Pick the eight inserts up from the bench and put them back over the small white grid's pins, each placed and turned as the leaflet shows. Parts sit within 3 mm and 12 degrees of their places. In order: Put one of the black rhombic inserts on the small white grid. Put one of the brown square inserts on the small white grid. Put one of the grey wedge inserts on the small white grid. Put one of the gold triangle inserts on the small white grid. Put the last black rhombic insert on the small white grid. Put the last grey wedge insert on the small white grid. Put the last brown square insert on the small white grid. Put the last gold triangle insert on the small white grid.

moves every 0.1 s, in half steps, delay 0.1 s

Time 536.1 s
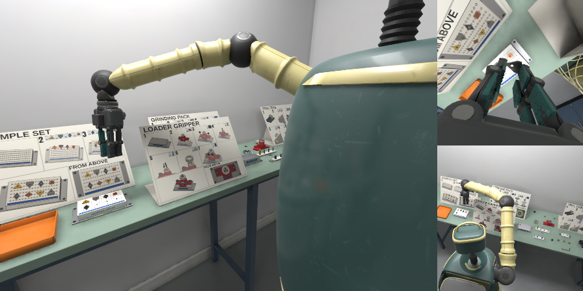C516 R402558413495599491587500451023e518469439

R506592456500546500500
R506592468500544500500
R504580477500538500500
R503566485500530500500
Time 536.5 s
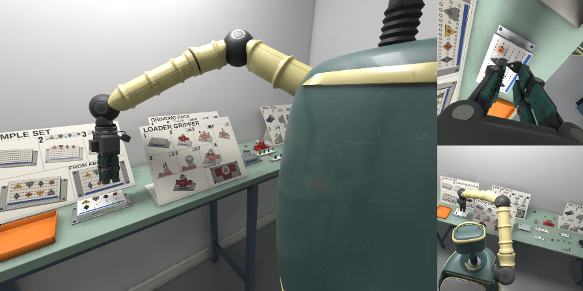C516 R403575405493599493569500427023e514470435

R502546489500518500500
R501530496
R500514500
R500504500
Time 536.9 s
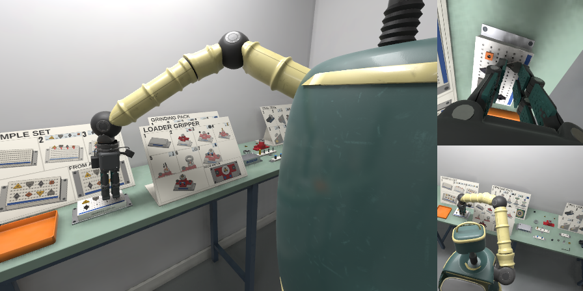C516 R403587402492599494557500418023e510473431

hold
hold
R500504500500504500500
R498506500500506500500
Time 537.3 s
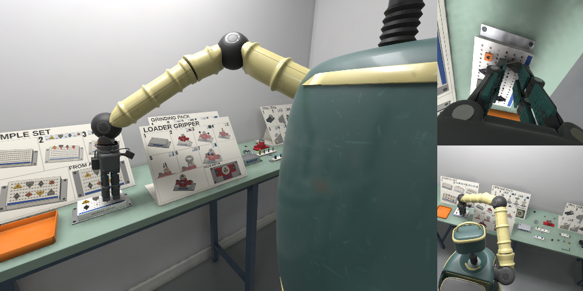C516 R403587402491599494557500418023e510473431

R498508500
R500506500
R500508500
R500508500
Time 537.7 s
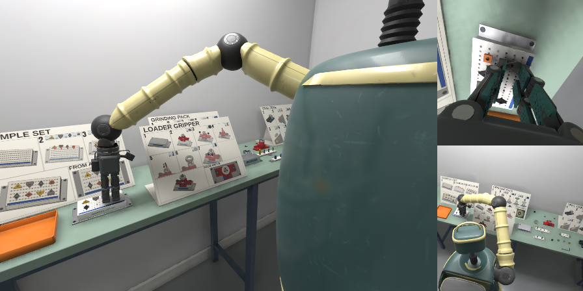C516 R403589402491599494555500417023e510473431

hold
hold
R500502500500500500510
R500502500500500500505
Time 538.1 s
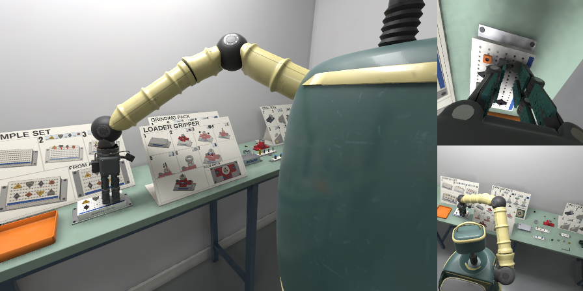C516 R403589402491599494555500417024e509474431

hold
hold
R504498497
R511480492498498500500
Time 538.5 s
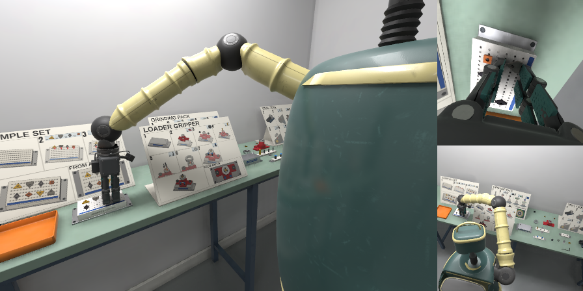C516 R403589402491599495555500417028e509473431

R519460484498492502504
R542446465498476502500
R563446445498462500500
R573454435498458500500
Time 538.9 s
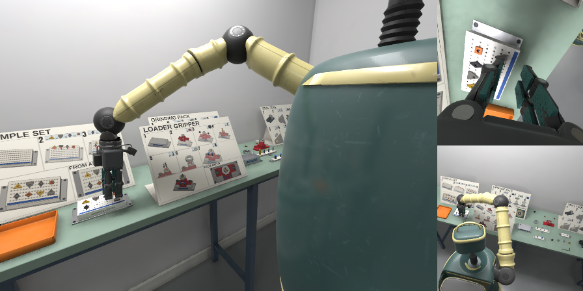C516 R410581397491599493565500424032e514468432

R579462432498456500500
R583470431498456500500
R588476436498456500500
R596484449496454501500
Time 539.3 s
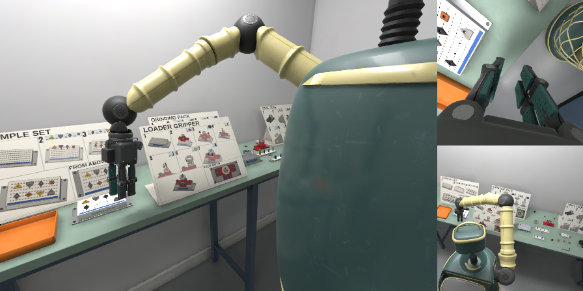C516 R429573380493599489588501452032e525458437

R602486466496456499500e548484538
R608490490496456499500
R609492508498456498500
R605496529498456498500
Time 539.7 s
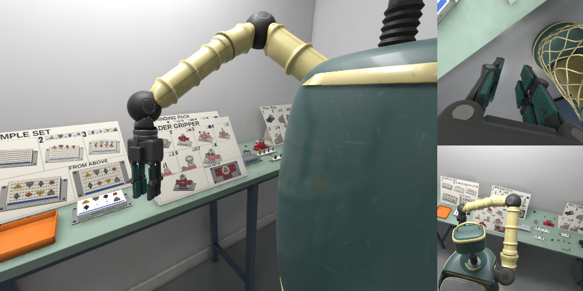C516 R449571376496599486598501479032e534455443

R600496544496456499500
R596498557498454498500
R594498566498454498500
R589500571497456496500
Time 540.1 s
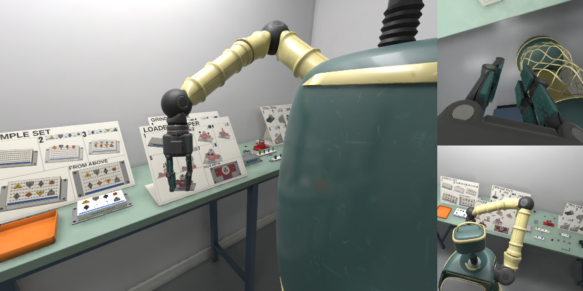C516 R473570387502599484599501517032e556459463

R583500574497456496500
R580500576498456498500
R580500580500456498500
R581500582499456496500
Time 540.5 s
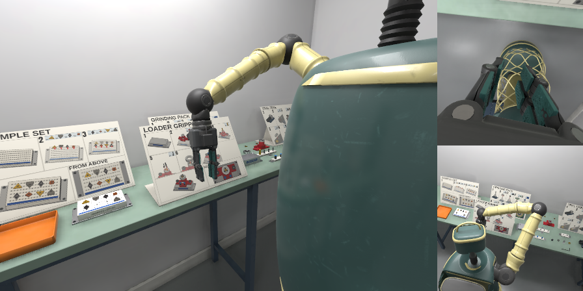C516 R491569404508598483588501548032e577466477

R577502583499456496500e593542548
R575502583499454496500e593542541
R573500586499454496500e594538533
R571500586499456496500e593536527
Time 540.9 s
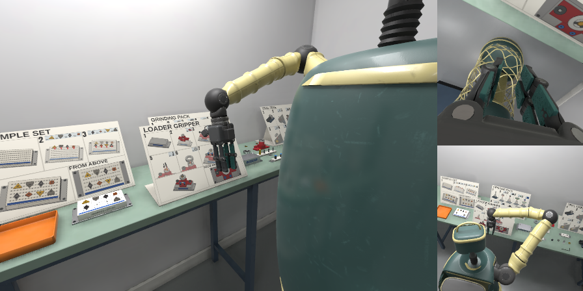C516 R506569419513598485570501571032e593473485

R572500588499456496500e592534521
R570502590501456496500e590532515
R568500591501456496500
R568500589501456496500
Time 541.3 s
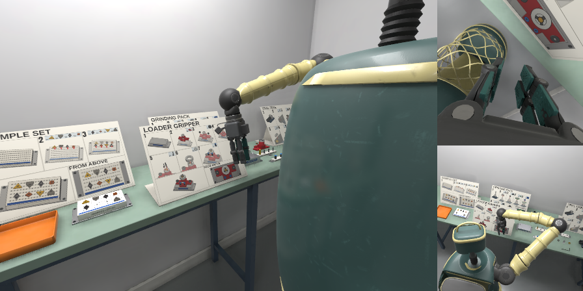C516 R521569438519598490544501590032e614481489

R566500591502456498500
R566500591502456498500
R565500594501456496500e583536496
R563500594501456496500
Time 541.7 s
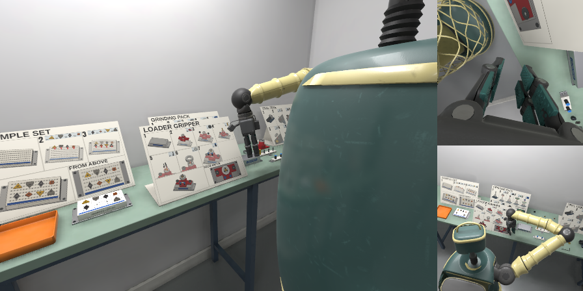C516 R538569459523597498508500600032e638490489

R563500596501454496500
R563500594503454495500
R561500594503456495500
R557500597501456496500e572536484
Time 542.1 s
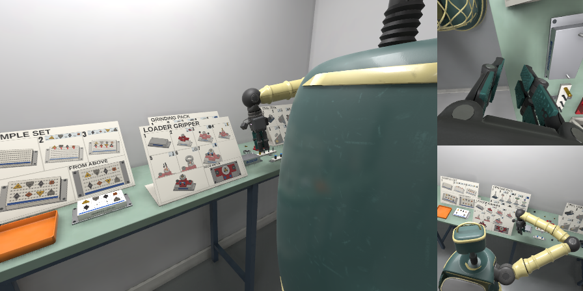C516 R551569479524597506475500597032e655496486

R556500599502456498500
R556502599504456497500
R554500600504456497500
R550498600504456497500
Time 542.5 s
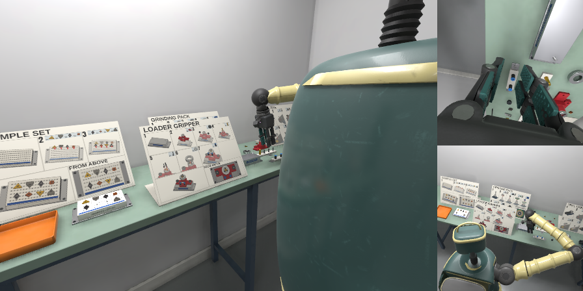C516 R563569501522597514445500583032e669503481

R548500603504454497500
R544500604504456497500
R541500606506456497500
R535500607506456497500
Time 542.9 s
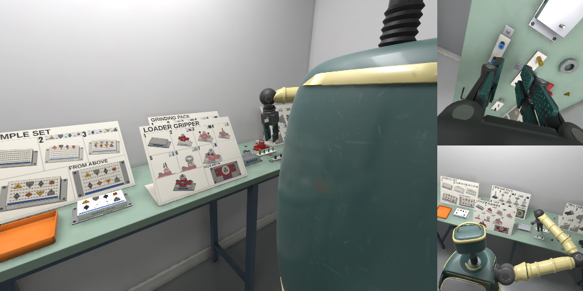C516 R572569520518596521423500564032e676507478

R529500609504456499500e519522492
R521500610504456499500
R515502611504456499500
R503500611506456499500
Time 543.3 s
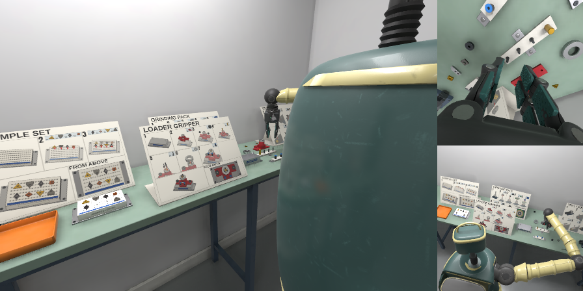C516 R578569543511596527407500536032e680511477

R493500611506454499500
R480500610504454499500
R472502609504456501500
R463506605506456501500
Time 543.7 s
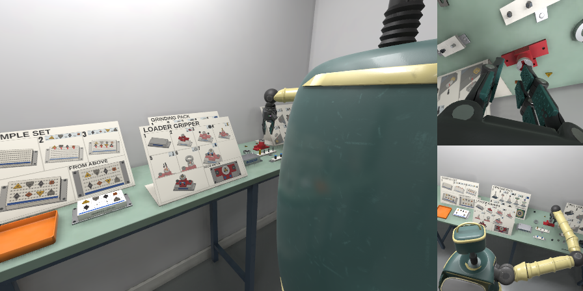C516 R575569567501595531400500503032e674510480

R456510602506458501500e437506534
R449522595504472501500
R445536586502486502500
R450544571
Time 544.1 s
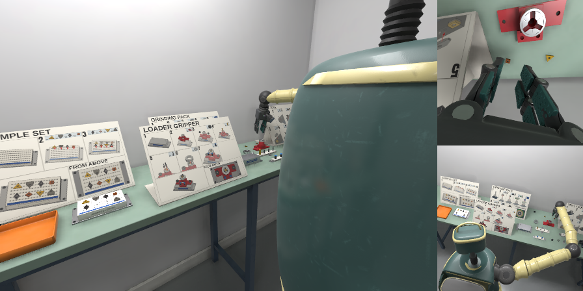C516 R565574591493595531403500478032e655510490

R461544552
R475540531
R488534514
R497520505
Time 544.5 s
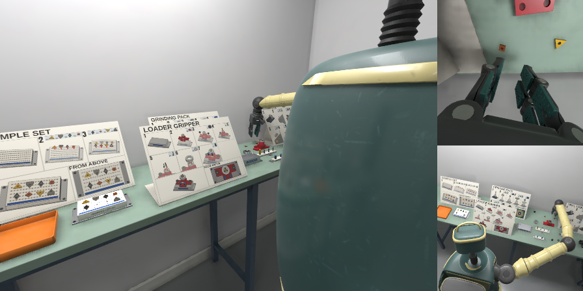C516 R559583599492595532403500477032e645513494

hold
hold
hold
hold
hold
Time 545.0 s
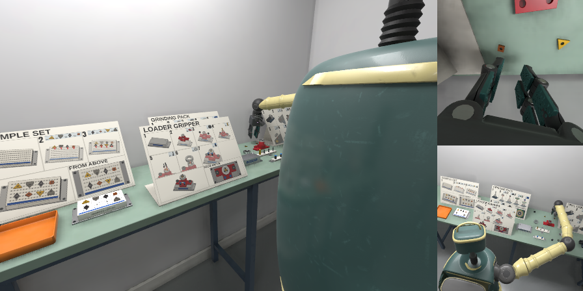C516 R559584599492594532403500477032e645513494

R509510504500498500500
R520522508
R525534512500496500500
R523538512
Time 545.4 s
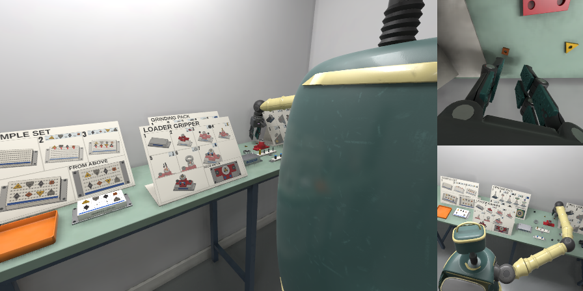C516 R563588600492594532403500476032e646515494

R511536506
R502526500
R500516498
R500510498
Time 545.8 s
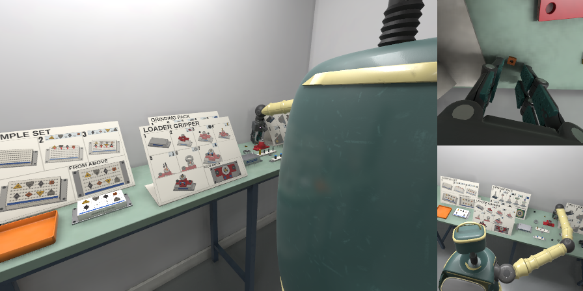C516 R564595601492594532403500475032e646518494

R500506498
hold
R500504498500500500478
hold
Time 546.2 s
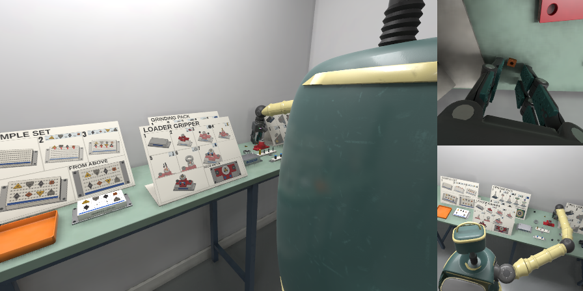C516 R564595601492594532403500475031e646518494

R498504498
hold
hold
R498502500500500500497
R498502500500500500497
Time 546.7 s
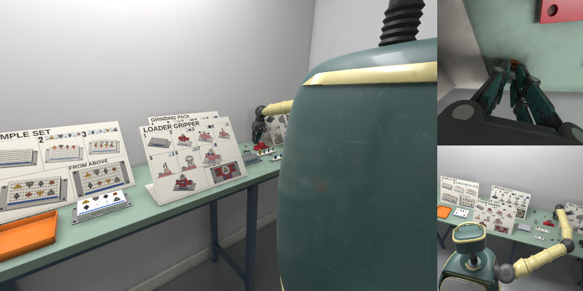C516 R564595601492594532403500475012e646518494

R498502498500500500497
R498502498502500500497
R498502498502500500497
hold
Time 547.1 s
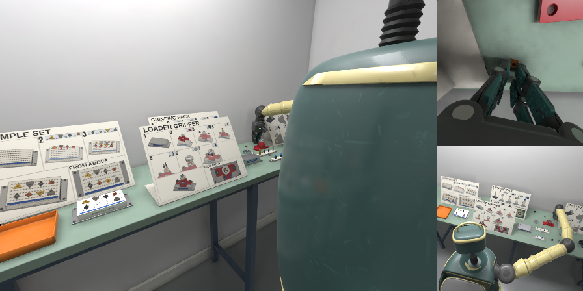C516 R564595601492594533403500475012e646518494

R500498500
R501478496500500500497
R502450489500500500497
R504418479500502500497
R509400470500504500497
